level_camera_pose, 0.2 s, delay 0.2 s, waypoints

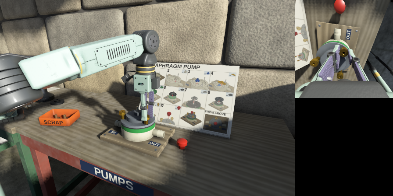R -9 249 548, 0 100 0, -33 0 -94, 22. Base. Camera 372, 0 33 95, 100 1 0
R498562387500600500467500406022 B500500500

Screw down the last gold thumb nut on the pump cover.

R498562387500600500403500477017 B501500500
